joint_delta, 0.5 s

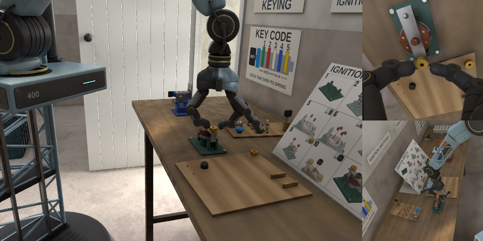R joints -15 30 6 117 -6 33 0, 595 199 78, -1 0 -100, 90 43 -1, 23, tips 0 -24 158, 30 124 157, 0 22 160, -30 124 157. Torso joints 469. Camera 887 -555 376, -44 83 -33, 88 48 3

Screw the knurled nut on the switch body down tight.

R545504554499454504333500t500499500i500499501m500500500r500500501
